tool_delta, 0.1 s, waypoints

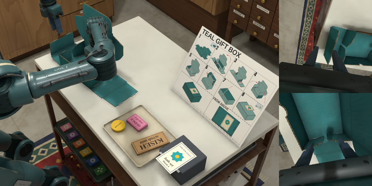R -172 1027 1202, 0 100 1, 71 -1 70, 71. L -385 992 1428, 13 98 -13, 69 -18 -71, 40. Base. Camera 1108, -1 70 71, 100 1 0

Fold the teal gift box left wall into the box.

R499500513501499500501 L501522510508500500492 B500500500
